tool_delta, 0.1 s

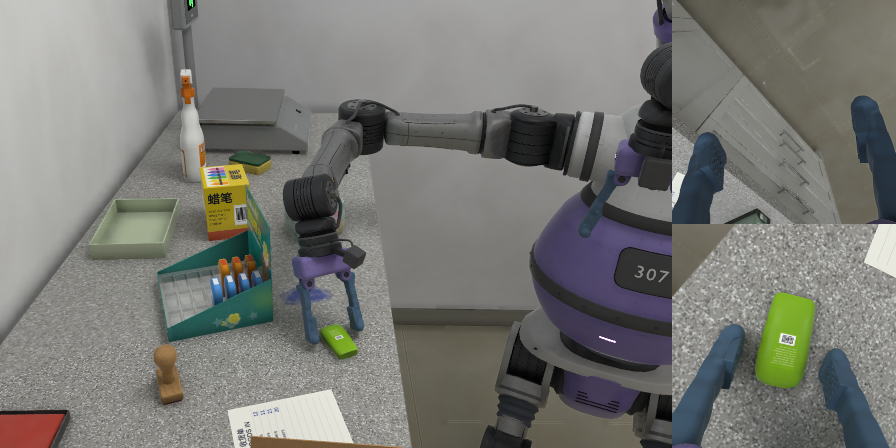R 11 583 746, 20 89 -40, -90 0 -44, 62. L 399 367 673, 0 100 0, 92 0 -40, 100. Camera 607, 1 47 88, 100 -2 0

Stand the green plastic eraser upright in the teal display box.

R499500503500501499474 L500500500
